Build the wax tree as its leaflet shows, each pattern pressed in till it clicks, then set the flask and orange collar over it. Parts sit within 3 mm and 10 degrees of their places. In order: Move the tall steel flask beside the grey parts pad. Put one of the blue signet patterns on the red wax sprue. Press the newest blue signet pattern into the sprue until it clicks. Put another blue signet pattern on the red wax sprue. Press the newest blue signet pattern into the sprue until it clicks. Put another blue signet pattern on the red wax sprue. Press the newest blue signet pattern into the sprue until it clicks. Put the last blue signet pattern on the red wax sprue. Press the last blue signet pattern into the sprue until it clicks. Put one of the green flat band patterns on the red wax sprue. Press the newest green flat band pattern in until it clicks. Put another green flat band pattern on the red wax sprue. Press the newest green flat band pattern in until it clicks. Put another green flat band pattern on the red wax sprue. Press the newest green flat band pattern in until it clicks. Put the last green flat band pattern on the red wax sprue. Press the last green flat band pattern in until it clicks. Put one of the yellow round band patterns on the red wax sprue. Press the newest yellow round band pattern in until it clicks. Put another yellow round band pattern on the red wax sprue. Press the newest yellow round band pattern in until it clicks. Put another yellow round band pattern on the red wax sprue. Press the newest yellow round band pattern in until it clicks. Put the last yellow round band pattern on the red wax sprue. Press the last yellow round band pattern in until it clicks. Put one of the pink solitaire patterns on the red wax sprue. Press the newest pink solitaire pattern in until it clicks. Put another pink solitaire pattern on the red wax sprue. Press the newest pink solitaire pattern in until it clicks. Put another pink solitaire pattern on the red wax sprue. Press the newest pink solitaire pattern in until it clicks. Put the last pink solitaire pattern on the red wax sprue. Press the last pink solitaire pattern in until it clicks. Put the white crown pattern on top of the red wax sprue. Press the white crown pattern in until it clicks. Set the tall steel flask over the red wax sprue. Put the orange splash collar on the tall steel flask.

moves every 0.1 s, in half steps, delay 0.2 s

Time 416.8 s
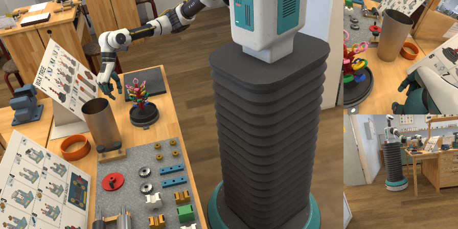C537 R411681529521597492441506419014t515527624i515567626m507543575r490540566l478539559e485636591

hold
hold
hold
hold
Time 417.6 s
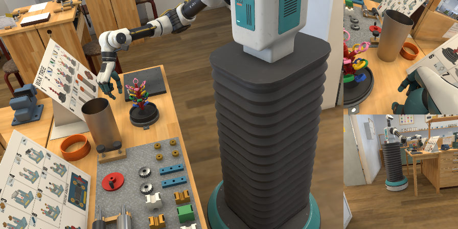C537 R411681529521598492441506419014t515527624i515567626m507543575r490540566l478539559e485636590

R513500531501464511500
R519500542500454513500
R522498549499446516500
R523496555499442516500
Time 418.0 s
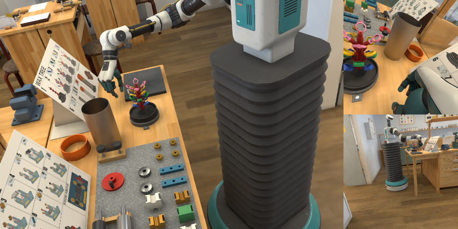C537 R413681534516599496456503410014t515527624i515567626m507543575r490540566l478539559e485631595

R522496554499442516500
R521500546500448513500
R518506536501460511500
R511514521501474506500
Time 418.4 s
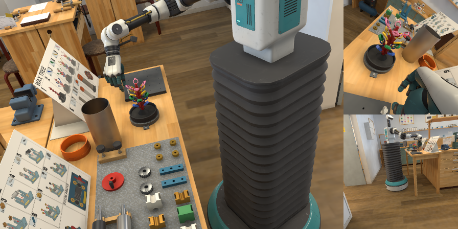C537 R417681545506600499494500400014t515527624i515567626m507543575r490540566l478539559e484620601

R507518510500488504500
R504512500
R502502499
hold
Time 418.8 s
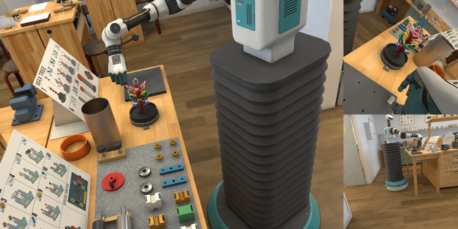C537 R419685550500600500515500401014t515527624i515567626m507543575r490540566l478539559e485619602

hold
R499510498
R499524498
R499530498
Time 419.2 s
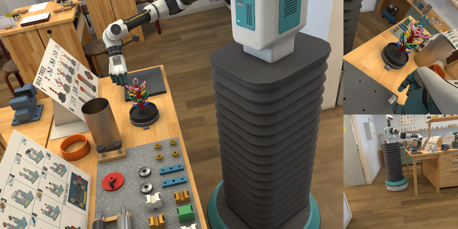C537 R419685550499600500515500401014t515527624i515567626m507543575r490540566l478539559e485620601

R501524497i500498499
R502516499t500505499i500493498m500500499r500500499
R502508499t500502500i500499500m499500500r500499500
R502504499t501507499i501494499m500500499r500500499l501500499
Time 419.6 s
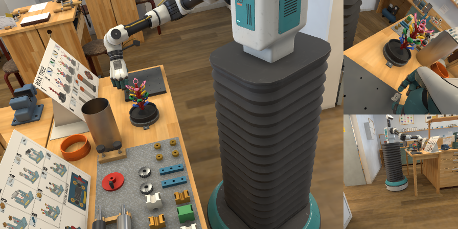C537 R418691550500600500515500401013t515527624i515566626m507543575r490540566l478539559e486626599

Rt501514497i502486496m500500497r500500497l501500497
Rt501515495i502483494
Rt500511497i501489497m500500497r500500497l501500497
Rt501506499i501495499m500500497r500500497l501500498
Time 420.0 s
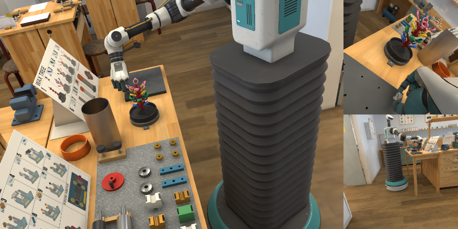C537 R418693550500600500515500401006t516531624i516561625m507543573r490540565l479539558e486628598

Rt500503500i500498500m500500497l500500498
Rt501502500i500499500m500500497r500500497l500501498
Rm500500497r500501498
Rt501502499m500501498l500501499
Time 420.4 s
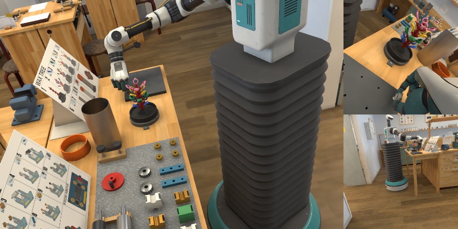C537 R418692550499600500515500401005t515531624i516560625m507543569r490540561l479539555e486627598

Rr500501500
Rm500500501l500500501
hold
Rr500501501
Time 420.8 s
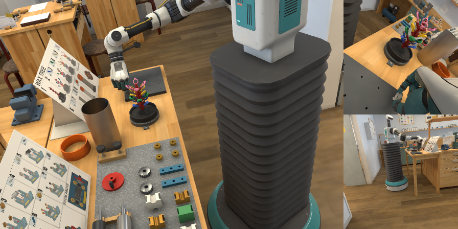C537 R418692550499600500515500401007t515531624i515562625m507544566r490541559l479540553e486627598

hold
R502496499
R502490499
R502480499
R502464499t500503500
R503444496i501497499
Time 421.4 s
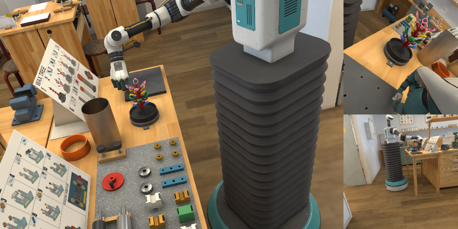C537 R418691550500600500515500401006t516531624i515561625m507544567r490542560l479540555e486626599

R504428480m500500501
R509414455499498498500t499501501i500498501m499500507r500499506l500499505
R510424448496498497500t499502501i499499501
R507456470t500503501i500498501
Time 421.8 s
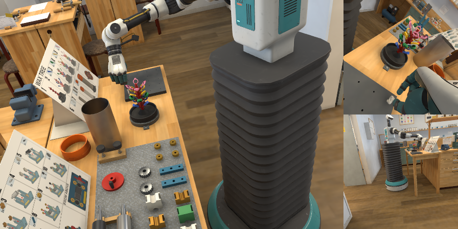C537 R419682549499600500515500401002t516534624i516558624m507544567r490542560l479540555e484617602

R504486491t500505500i500496500
R502498499t500506500i501495500
Rt500506500i501495500
hold
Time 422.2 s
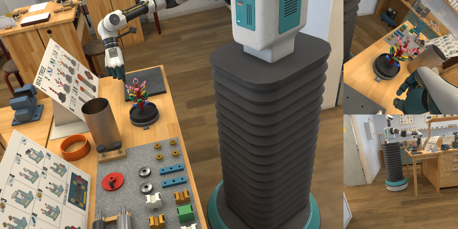C537 R420672543501600499516499401000t515536625i516556626m506544574r490541566l478539559e482612603

Rt500504498i500495498m500500499r500500499
R502504504t500501499i500498499
R499516512t500494500i499506500m501500500
R497532526t500488500i499513500m500500501r500499500
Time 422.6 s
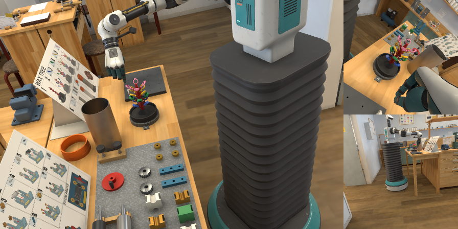C537 R420672543501600498516498401000t515540625i516552626m506544574r490541566l478539559e482612603

R496546538503500501500t500488500i499513500
R496550533
R498544519
R500526504
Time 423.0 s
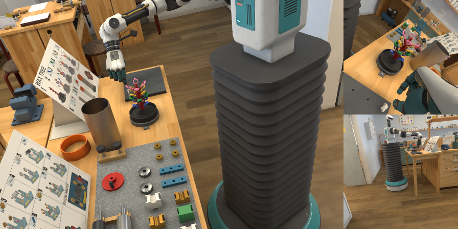C537 R419679548501600499516499401007t515531625i516563625m506544574r491540566l478539559e483615603

R502510499501502502500
hold
R502496499
hold
